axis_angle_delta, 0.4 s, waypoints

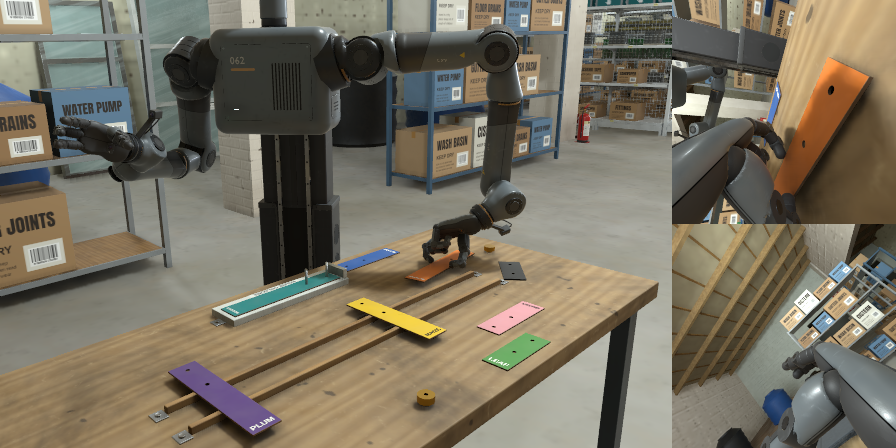R 473 -229 364, 86 51 6, 45 -81 36, 96, tips 17 -13 122, 29 106 123, 6 107 125, -18 107 121. L 118 407 12, 59 -29 -75, 34 93 -9, 26, tips 16 -17 108, 27 -75 109, 6 -44 66, -13 -40 59. Base. Camera 1510 457 525, -94 -20 -28, -21 98 -2

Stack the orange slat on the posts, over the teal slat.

right position: 0.0 -0.1 0.0; rotation: 0.96 0.08 0.28 0.1
left position: 1.5 -2.4 7.9; rotation: 0.40 -0.02 -0.91 1.0; gripper: 1.1; thumb: 0.3 -1.5 -0.4; index: -0.1 1.4 -0.5; middle: 0.0 -0.1 -0.3; ring: 0.0 -0.1 -0.1
base: 0.0 0.0 0.0
